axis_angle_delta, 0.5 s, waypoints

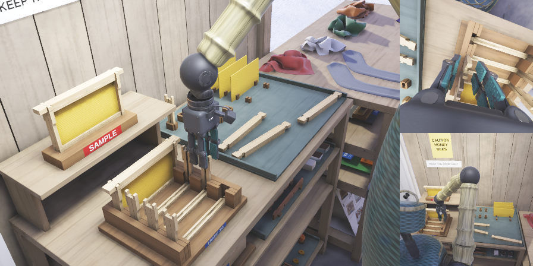R 595 62 1007, -1 1 -100, -1 100 1, 36. Base. Camera 83 707 1614, 53 -65 -55, -80 -60 -5

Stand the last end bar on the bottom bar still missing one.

position: 5.1 -5.3 5.4; rotation: 0.03 -0.99 -0.17 0.1
base: 0.0 0.0 0.0
